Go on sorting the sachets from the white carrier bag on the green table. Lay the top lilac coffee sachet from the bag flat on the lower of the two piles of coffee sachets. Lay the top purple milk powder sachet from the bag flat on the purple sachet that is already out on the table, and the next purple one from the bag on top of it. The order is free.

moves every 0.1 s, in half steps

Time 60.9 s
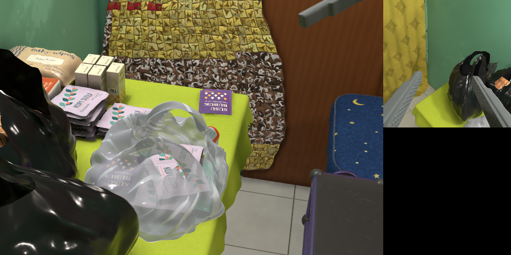C533 R528566421417530453451500587080e615519527

R500500500500500500495
R490520510514482503500
R476550526534454508495
R467568541546436512500
R470574545549430514495
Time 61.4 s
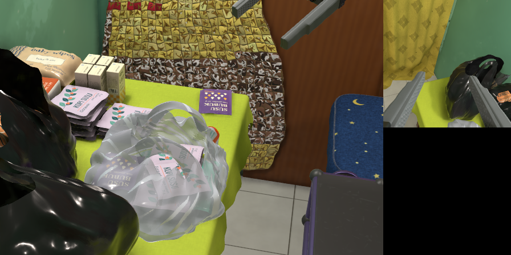C533 R523577427435539435425475561065e616522533

R472576546550430513500
R472576546550430513495e465492464
R473576547550430513500e443504467
R472578553550432513495e429516471
R472580553550432513500e422526472
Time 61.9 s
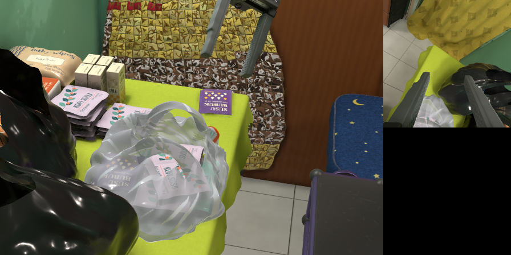C533 R515598441475566430413452486055e605523526

R472580558551432511495e418534470
R471578559553432512500e419538468
R469578558552432514495
R466578559552432514500
R465574561550432513496
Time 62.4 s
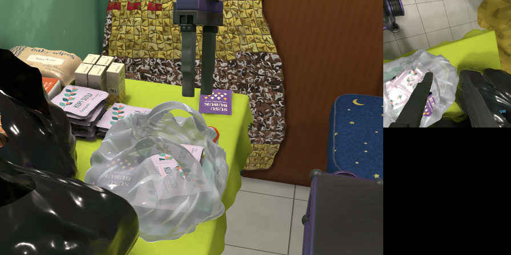C533 R506619458502593462452468418041e583534517

R463572562550432513500
R462574563551432515495
R460572562551430515500
R458568561551432515500e464530461
R468550544538450510500
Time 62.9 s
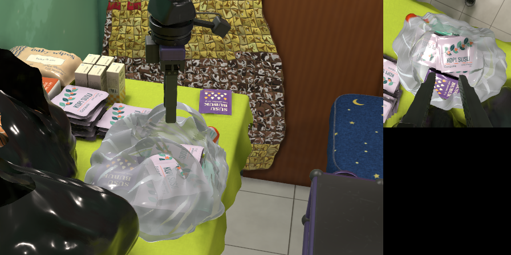C533 R496637474501600507510507401036e570543506

R486522517516478504500
hold
R501500498
hold
hold
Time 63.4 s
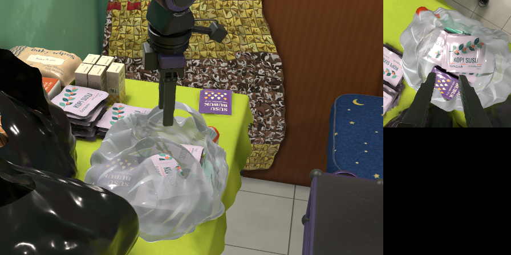C533 R494639476498599514519514403036e569545504

R501544498506496501500
R505586496512494502503
R508598491517494503500
R512584486519492504500
R524564474524492502500e480522450
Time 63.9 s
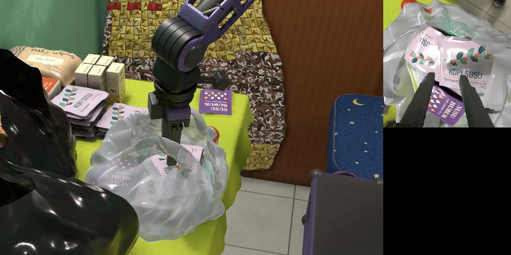C533 R496660474495596527524528407039e563551497

R536542465527492501500
R539518460522496501500
R536504461518500501500
R536498461516502500500
R532498463513502501500
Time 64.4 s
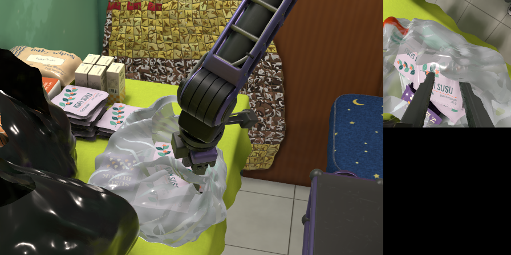C533 R506664463493589545526545414039e562552482

R519500479
R507500492503500499500
hold
hold
hold
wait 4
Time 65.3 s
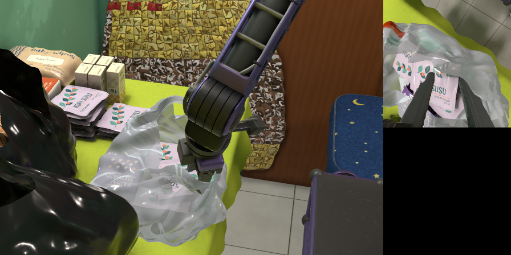C533 R507664461493588547526547415039e562552478

R499510502
R496522502
R496526502
R498522503
R497514510
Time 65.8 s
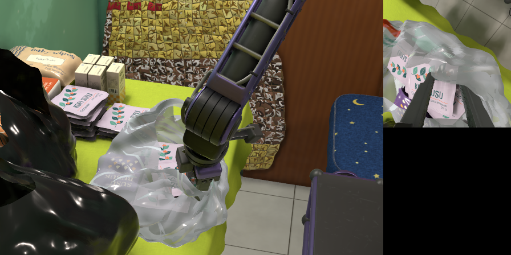C533 R507668462493588547526547415039e560555478

R496506511500500500493
R499498506
R501492498500500500481
R501490494
R502490492500500500489
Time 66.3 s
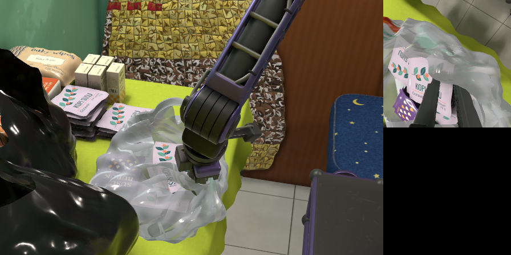C533 R507668463493588547526547415020e560555478

R502490492
R502490492500500500495e501498503
R502492492
R503492495
R502490497
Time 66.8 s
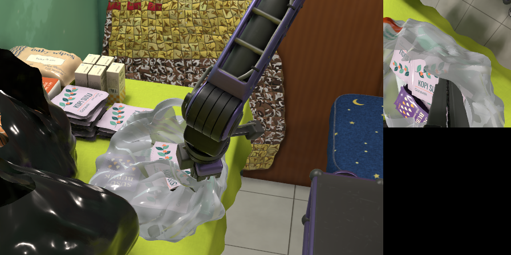C533 R507665461493588547526547415002e561554478

R500490500
R499492502
R499494502
R500496500
hold
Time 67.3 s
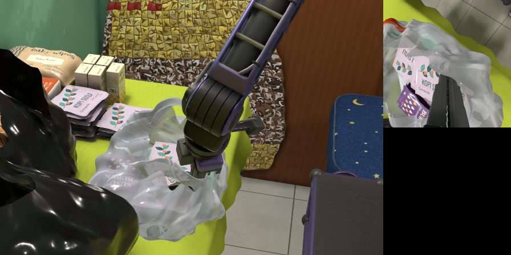C533 R507663461493588547526547415002e562553478

hold
hold
R498486503
R496474507
R496470507
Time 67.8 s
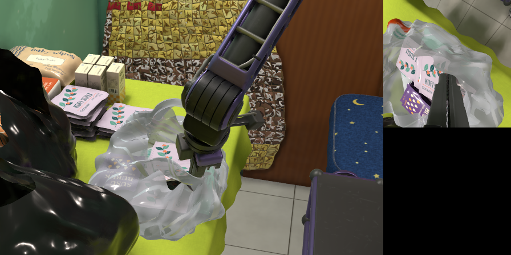C533 R507660462493588547525547415002e563551479

R496476507
R497484505
hold
hold
hold
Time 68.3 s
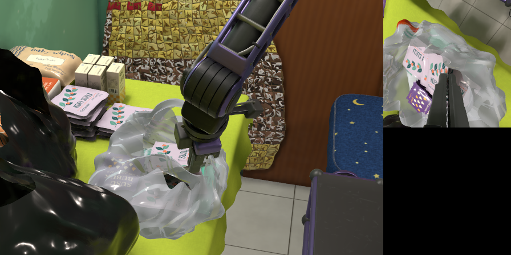C533 R506657463493588547526547415002e564549480

R490480513
R482460527
R482444531
R482434527502498501500e519472523
R487420523503494502500
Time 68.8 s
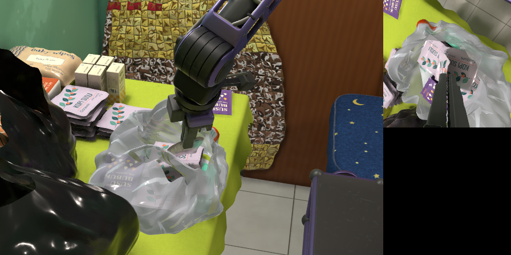C533 R503645468493588547526547416002e567544484

R489410519505488503500
R492404514510480503500
R490406517513474505500
R483428530514470508500
R475452548512468507500
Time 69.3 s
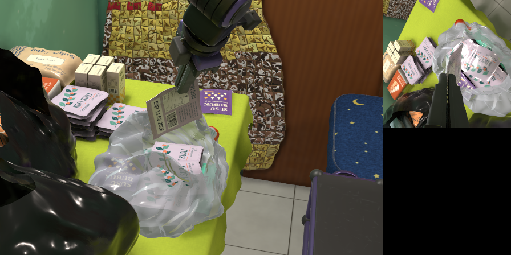C533 R499622474479583552539556427002e578530486

R466480568511468509500e525476537
R461500581510468510500
R458512586509468508500
R459514585509468508500
R460516586508468509500
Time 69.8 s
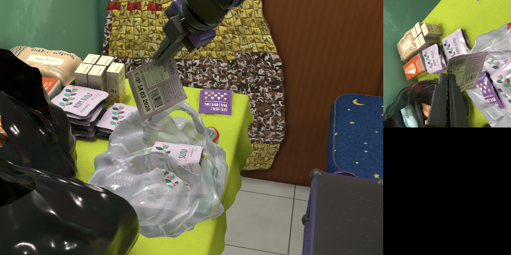C533 R489621496458576549555565447002e583526496

R461522584508466509500
R465534581508466509500
R471548575507468511500e496518544
R478560568506470510500e487528550
R484570560504472509500e483536557
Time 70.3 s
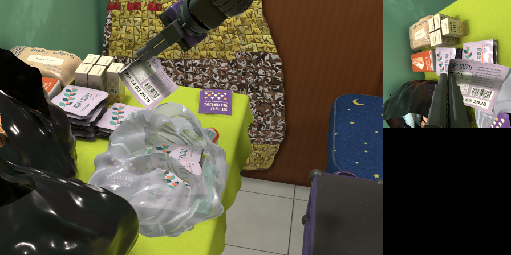C533 R480632517438568538561573470002e583530508

R487574555504472509500e483546571
R488570549503474506500e488554581
R492540530501484505500e496536555
Re502514522
R499498497502498501500
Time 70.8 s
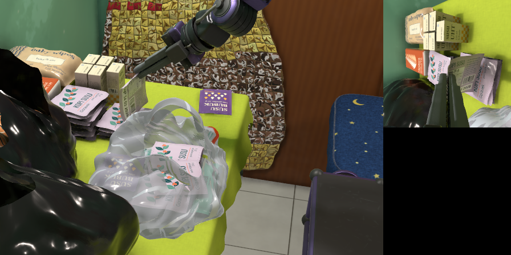C533 R478646527428564528562577482002e580539522

hold
hold
hold
hold
hold
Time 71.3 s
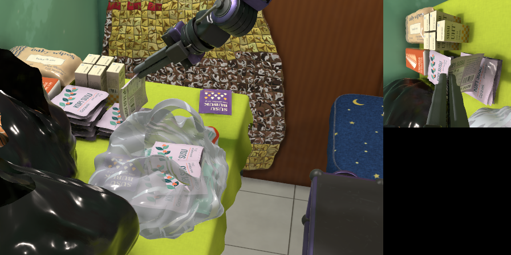C533 R478646527428564528562577483002e580539522

hold
hold
hold
hold
R500500500
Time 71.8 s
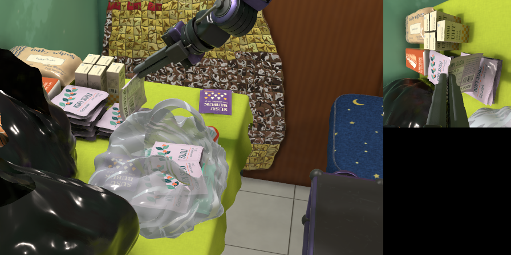C533 R478646527428564528562577483002e580539522

hold
hold
hold
hold
hold
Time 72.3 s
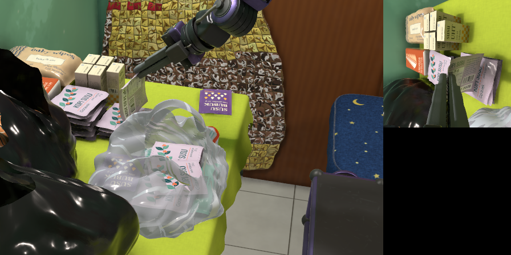C533 R478646527428564528562577483002e580539522

hold
hold
hold
hold
hold
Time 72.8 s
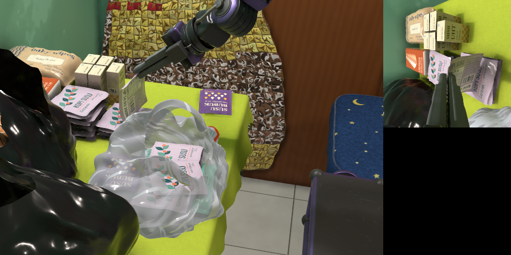C533 R478646527428564528562577483002e580539522

hold
hold
hold
hold
hold
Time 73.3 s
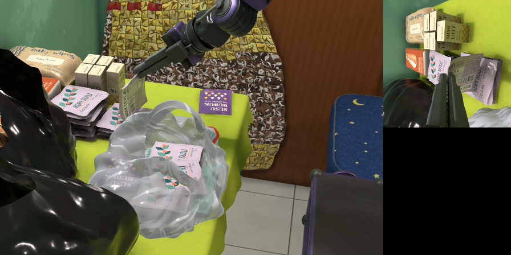C533 R478646527428564528562577483002e580539522

hold
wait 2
R472494509495492501500
R444490517486484504500
R435494521485482503500
R439500518486484504500
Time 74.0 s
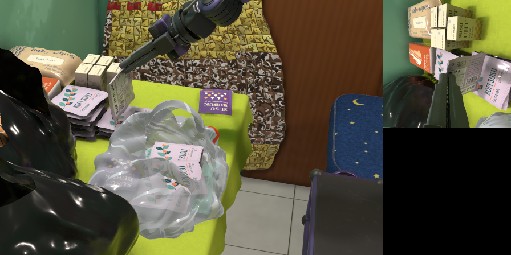C533 R468645530426565516562576482002e580544527

R456508512
R480514507498496503500
R505516496499498502500
R523520497
R534514489
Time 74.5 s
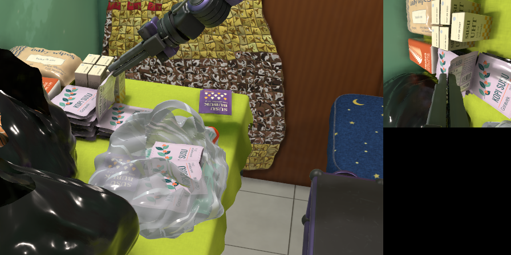C533 R464648531424564511562577482002e579550533

R544512488
R546512487e527502534
R545518486e524508534
R544526488e519514531
R541534489
